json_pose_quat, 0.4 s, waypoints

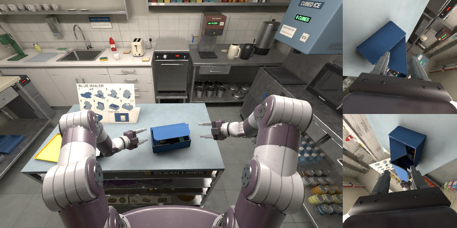R 506 -170 1087, 44 71 -55, -68 -14 -72, 55. L 532 163 1011, 68 -62 -40, 56 7 82, 55. Base. Head 0 43. Camera 24 -1 1666, 73 0 -69, 0 -100 0
{"right": {"position": [0.506, -0.170, 1.087], "rotation": [0.475, -0.753, 0.454, -0.007], "gripper": 0.055}, "left": {"position": [0.532, 0.163, 1.011], "rotation": [0.536, 0.672, 0.500, 0.105], "gripper": 0.055}, "base": [0.000, 0.000, 0.000], "head": [0.000, 0.758]}

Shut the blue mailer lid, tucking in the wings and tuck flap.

{"right": {"position": [0.591, -0.155, 1.027], "rotation": [0.497, -0.753, 0.430, 0.021]}, "left": {"position": [0.550, 0.171, 1.013], "rotation": [0.508, 0.659, 0.550, 0.070]}, "base": [0.001, 0.000, 0.000]}
